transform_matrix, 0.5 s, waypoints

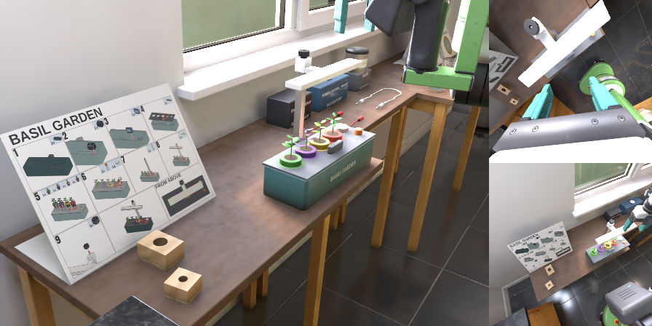R 608 -154 408, 0 0 -100, -70 -71 0, 70. Base. Camera 423 976 604, 33 -83 -44, -93 -38 2
matrix: 0.710 -0.704 0.000 0.608 -0.704 -0.710 0.001 -0.154 -0.001 -0.001 -1.000 0.408; gripper: 0.070
base: 0.000 0.000 0.000

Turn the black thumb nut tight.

done
